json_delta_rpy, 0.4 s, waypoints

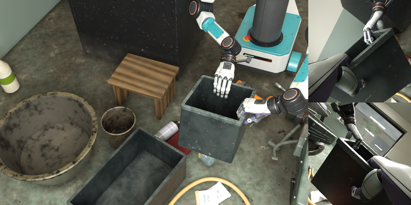R 665 -34 414, 58 7 -81, 80 15 58, 34, tips 15 20 122, 21 70 123, 4 69 123, -12 67 119, -28 79 107. L 794 77 453, 26 -29 -92, 12 95 -27, 2, tips 15 -32 122, 22 -50 120, 4 -48 120, -12 -49 119, -27 -59 107. Camera 1650 192 1583, -55 -32 -77, -43 90 -7

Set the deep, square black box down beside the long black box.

{"right": {"position": {"x": 0.6, "y": -0.5, "z": 0.4}, "rotation": {"roll": 0.0, "pitch": -0.1, "yaw": 0.0}, "grip": 0.24, "thumb": {"thumb_x": -0.6, "thumb_y": 8.1, "thumb_z": 0.0}, "index": {"index_x": 0.0, "index_y": -2.7, "index_z": 0.0}, "middle": {"middle_x": 0.0, "middle_y": -6.6, "middle_z": 0.0}, "ring": {"ring_x": 0.0, "ring_y": -8.2, "ring_z": 0.0}, "little": {"little_x": 0.0, "little_y": -8.0, "little_z": 0.6}}, "left": {"position": {"x": -1.4, "y": -1.0, "z": 4.2}, "rotation": {"roll": -2.7, "pitch": -0.5, "yaw": -0.5}, "grip": 0.00, "thumb": {"thumb_x": 4.0, "thumb_y": -45.3, "thumb_z": -30.0}, "index": {"index_x": -1.9, "index_y": 8.6, "index_z": -3.1}, "middle": {"middle_x": 1.5, "middle_y": 13.0, "middle_z": -9.2}, "ring": {"ring_x": 0.1, "ring_y": 1.4, "ring_z": -0.3}, "little": {"little_x": 0.6, "little_y": 1.8, "little_z": -0.3}}}
